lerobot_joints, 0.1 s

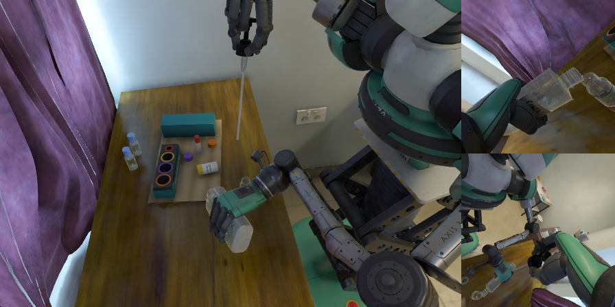R joints 130 47 -86 95 149 -81 -64, 399 -63 1247, 18 23 -96, -47 87 12, 23, tips 15 26 124, 25 63 125, 5 63 125, -10 43 56, -22 42 51. L joints 70 24 -97 110 -8 -102 88, 507 39 852, 48 30 -82, -86 -3 -51, 11, tips 16 -23 123, 29 -54 126, 6 -43 124, -12 -48 122, -27 -63 109. Torso joints 237. Base. Camera 548 428 1508, -15 -68 -72, -96 27 -6
{"right_j1.pos": 130.0, "right_j2.pos": 47.0, "right_j3.pos": -86.0, "right_j4.pos": 94.5, "right_j5.pos": 148.7, "right_j6.pos": -80.9, "right_j7.pos": -64.0, "right_grip.pos": 23, "right_thumb_x.pos": 15.0, "right_thumb_y.pos": 25.6, "right_thumb_z.pos": 124.1, "right_index_x.pos": 25.1, "right_index_y.pos": 62.9, "right_index_z.pos": 125.5, "right_middle_x.pos": 5.4, "right_middle_y.pos": 63.3, "right_middle_z.pos": 125.5, "right_ring_x.pos": -9.8, "right_ring_y.pos": 42.8, "right_ring_z.pos": 55.6, "right_little_x.pos": -21.8, "right_little_y.pos": 42.0, "right_little_z.pos": 50.8, "left_j1.pos": 69.7, "left_j2.pos": 24.3, "left_j3.pos": -96.9, "left_j4.pos": 110.0, "left_j5.pos": -7.5, "left_j6.pos": -101.6, "left_j7.pos": 87.7, "left_grip.pos": 11, "left_thumb_x.pos": 15.8, "left_thumb_y.pos": -23.1, "left_thumb_z.pos": 122.8, "left_index_x.pos": 29.2, "left_index_y.pos": -54.4, "left_index_z.pos": 126.4, "left_middle_x.pos": 5.7, "left_middle_y.pos": -43.5, "left_middle_z.pos": 123.6, "left_ring_x.pos": -12.1, "left_ring_y.pos": -48.0, "left_ring_z.pos": 121.9, "left_little_x.pos": -27.3, "left_little_y.pos": -62.9, "left_little_z.pos": 108.5, "t1.pos": 237.4, "forward.pos": 0.0, "left.pos": 0.0, "turn_left.pos": 0.0}

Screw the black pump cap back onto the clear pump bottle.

{"right_j1.pos": 130.0, "right_j2.pos": 47.0, "right_j3.pos": -86.0, "right_j4.pos": 94.5, "right_j5.pos": 148.7, "right_j6.pos": -80.9, "right_j7.pos": -63.9, "right_grip.pos": 8, "right_thumb_x.pos": 17.5, "right_thumb_y.pos": 51.2, "right_thumb_z.pos": 115.2, "right_index_x.pos": 22.3, "right_index_y.pos": 48.9, "right_index_z.pos": 120.8, "right_middle_x.pos": 5.8, "right_middle_y.pos": 52.3, "right_middle_z.pos": 121.2, "right_ring_x.pos": -9.9, "right_ring_y.pos": 43.0, "right_ring_z.pos": 55.3, "right_little_x.pos": -21.5, "right_little_y.pos": 42.0, "right_little_z.pos": 50.9, "left_j1.pos": 70.1, "left_j2.pos": 24.0, "left_j3.pos": -97.0, "left_j4.pos": 110.0, "left_j5.pos": -7.3, "left_j6.pos": -102.2, "left_j7.pos": 86.8, "left_grip.pos": 0, "left_thumb_x.pos": 17.7, "left_thumb_y.pos": -49.6, "left_thumb_z.pos": 115.8, "left_index_x.pos": 18.9, "left_index_y.pos": -35.1, "left_index_z.pos": 118.6, "left_middle_x.pos": 5.2, "left_middle_y.pos": -39.4, "left_middle_z.pos": 121.4, "left_ring_x.pos": -11.5, "left_ring_y.pos": -44.0, "left_ring_z.pos": 120.2, "left_little_x.pos": -26.9, "left_little_y.pos": -62.7, "left_little_z.pos": 108.5, "t1.pos": 237.5, "forward.pos": 0.0, "left.pos": 0.1, "turn_left.pos": 0.0}
